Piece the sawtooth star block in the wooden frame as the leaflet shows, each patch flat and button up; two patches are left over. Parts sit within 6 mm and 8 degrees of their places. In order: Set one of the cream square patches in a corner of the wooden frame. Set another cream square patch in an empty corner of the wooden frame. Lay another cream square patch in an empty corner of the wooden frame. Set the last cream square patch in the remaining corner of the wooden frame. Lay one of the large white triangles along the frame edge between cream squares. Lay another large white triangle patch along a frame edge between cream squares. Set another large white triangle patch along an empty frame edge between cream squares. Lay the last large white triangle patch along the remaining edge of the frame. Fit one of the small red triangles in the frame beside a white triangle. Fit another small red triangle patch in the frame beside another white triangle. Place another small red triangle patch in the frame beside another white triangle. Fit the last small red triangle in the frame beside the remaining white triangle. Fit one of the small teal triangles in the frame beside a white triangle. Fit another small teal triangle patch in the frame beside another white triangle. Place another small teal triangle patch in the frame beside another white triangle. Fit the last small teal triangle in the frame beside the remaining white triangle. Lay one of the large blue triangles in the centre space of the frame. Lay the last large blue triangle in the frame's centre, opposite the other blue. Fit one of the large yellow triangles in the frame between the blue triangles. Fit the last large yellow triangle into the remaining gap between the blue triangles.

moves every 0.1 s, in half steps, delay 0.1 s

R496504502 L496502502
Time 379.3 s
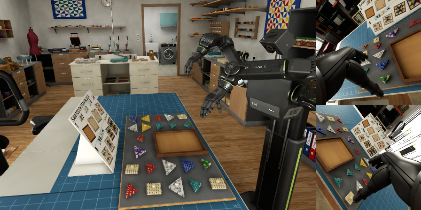C519 R552565575500600500410500456080t513490603i518589604m503590605r489590602l476588586e608533650 L557590477500600500590500544080t513510603i518411604m503410605r489410602l476412586e639540449

R496498500 L496500500
R496490500e515476494 L496490500e524484485
R496474502e513460495 L496474500e524468485
R496458502e513444495 L496458500e524452485
R496444502e515434494 L496444502e525442487
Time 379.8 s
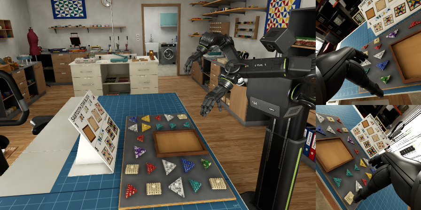C519 R552562575500600500410500456080t513490603i518589604m503590605r489590602l476588586e609531650 L557587477499600500590500544080t513510603i518411604m503410605r489410602l476412586e639539449

R496436502e516430492 L496434502e528438488
R496436502e516430492 L495436503e527438486
R496442500e515432494 L494442501e525440487
R494446501e513432495 L494446501e526440484
R494446501e513432495 L496446500e526440484
